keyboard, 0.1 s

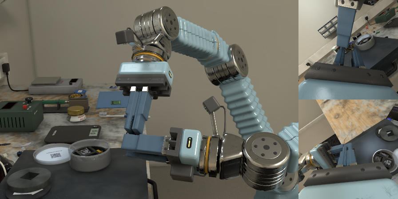R -28 220 564, -19 71 -68, -94 8 34, 4. L -33 255 555, -96 0 27, 19 71 68, 24. Camera 1181, 0 29 96, 100 1 0

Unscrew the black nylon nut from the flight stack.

R> d3 f1 i2 q9 j8 x4 L> x11
